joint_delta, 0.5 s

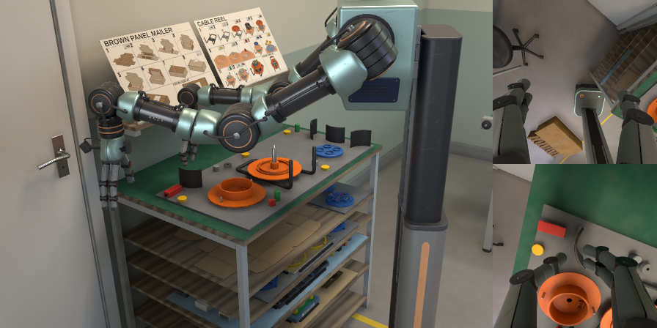R joints 37 7 54 5 -84 92, 635 -306 122, 12 -1 -99, -11 -99 0, 24, tips 0 -21 145, 12 20 147, -12 20 147. L joints 52 0 55 0 -107 90, 657 237 269, 0 0 -100, 0 -100 0, 126, tips 0 75 145, 12 -74 147, -12 -74 147. Torso joints 903. Base. Camera 148 1383 853, 15 -91 -40, -99 -15 -4

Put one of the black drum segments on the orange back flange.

R519496394499585479501t500500500i500500500m500500500 B500500500
